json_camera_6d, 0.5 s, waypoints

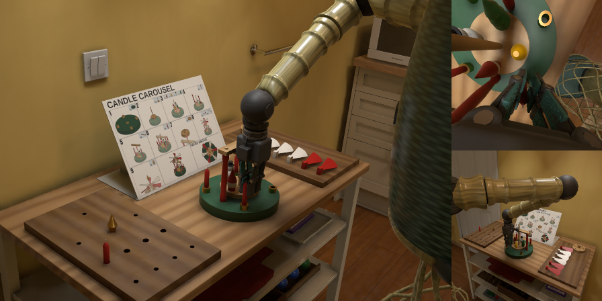R 67 97 1386, -6 91 42, 77 31 -56, 13. Base. Camera 752, 6 -91 -41
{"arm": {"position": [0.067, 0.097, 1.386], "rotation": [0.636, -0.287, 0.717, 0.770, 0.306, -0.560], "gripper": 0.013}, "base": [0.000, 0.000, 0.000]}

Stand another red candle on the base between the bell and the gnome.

{"arm": {"position": [0.066, 0.114, 1.393], "rotation": [0.636, -0.291, 0.715, 0.770, 0.306, -0.561], "gripper": 0.000}, "base": [0.000, 0.000, 0.000]}
